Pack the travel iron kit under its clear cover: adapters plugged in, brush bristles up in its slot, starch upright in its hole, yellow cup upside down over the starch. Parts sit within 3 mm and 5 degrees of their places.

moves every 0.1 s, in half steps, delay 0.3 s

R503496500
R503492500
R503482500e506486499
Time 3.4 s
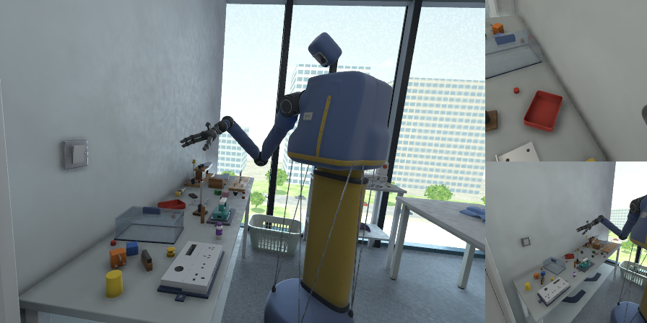C508 R432532592447545428418494557152t500408677i515590678m485590678e544560705

R504468498e507472498
R504454498e503458500
R504444498e496452505
R503442500e496452505
R503452500e502458501
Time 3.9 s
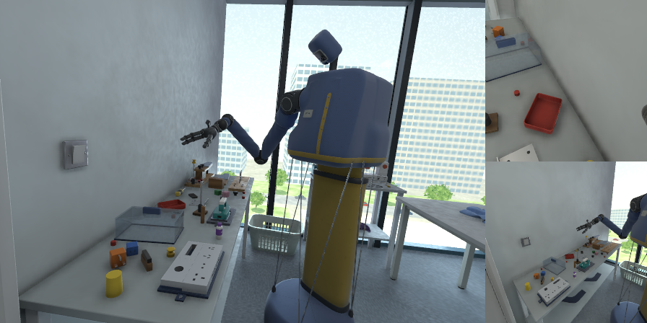C508 R432527592447545428418494557152t500408677i515590678m485590678e544557706

R503458500e506462499
R503454500e506460499
R503452500e506460499
R504456498e507462498
R504456498e507462498
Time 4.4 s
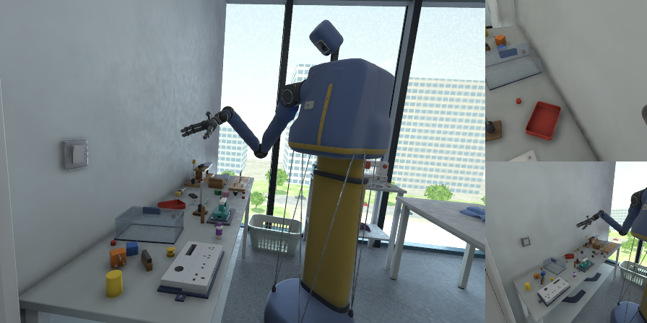C508 R432514592447545428418494557152t500408677i515590678m485590678e543544706

R503458500e508462499
R503466500e514466495
R504482501
hold
hold
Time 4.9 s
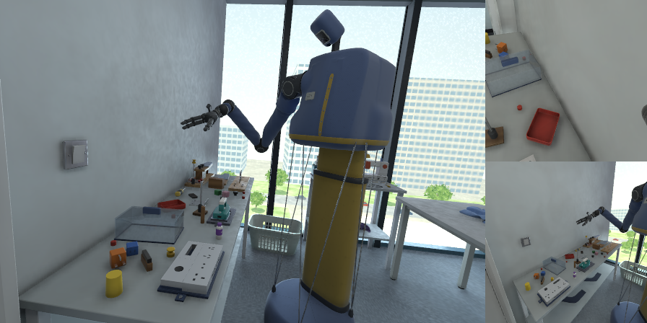C508 R432503592447545428418494557152t500408677i515590678m485590678e543533706

hold
hold
R504494498
B501502499
B502507497
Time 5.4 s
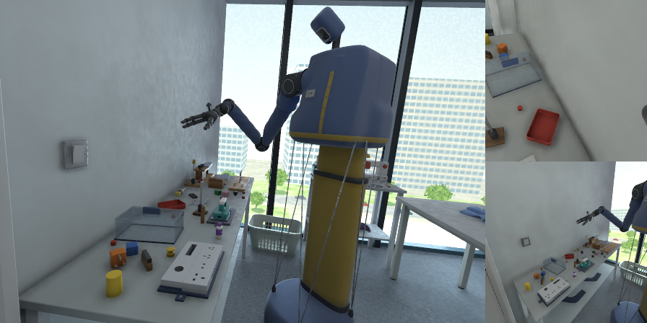C508 R432502592447545428418494557152t500408677i515590678m485590678e544531706

B503515494
B505522490
B507528487
B508535485
B510541483
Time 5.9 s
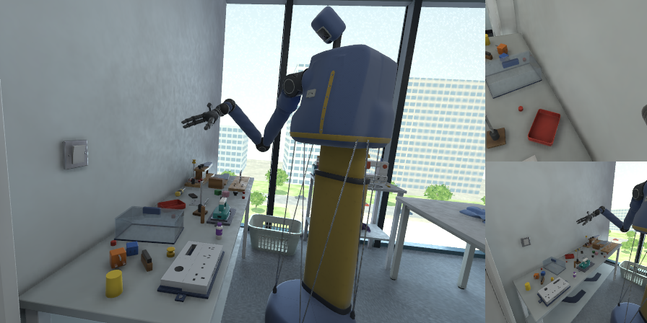C508 R433502592446545429419494558152t500408677i515590678m485590678e546531703

B512547479
B513552477
B514557475
B515560474
B516564472
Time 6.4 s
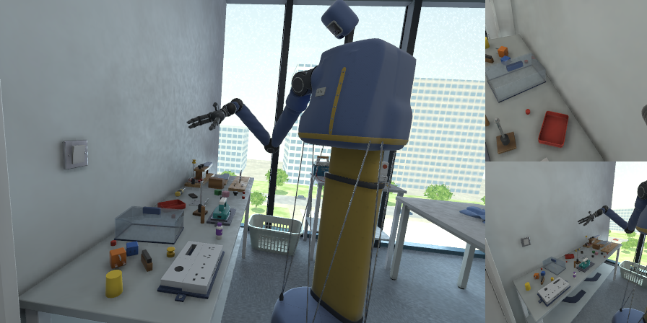C508 R443502583441545433423494563152t500408677i515590678m485590678e561531689

R501498498 B517567470
B517569469
B518571469
B518571469
B518571469
